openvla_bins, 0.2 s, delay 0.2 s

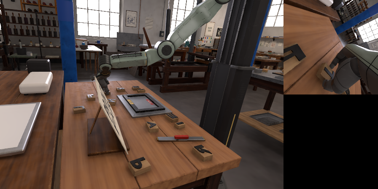R -249 -26 1133, 19 81 56, -60 -36 72, 24, tips 20 26 149, 20 86 150, 8 52 88, -13 48 78. Base. Camera 403, 8 -94 -34

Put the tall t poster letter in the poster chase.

133 115 120 129 113 123 19 128 128 128 128 127 128 128 128 126 128 128 127 128 128 128
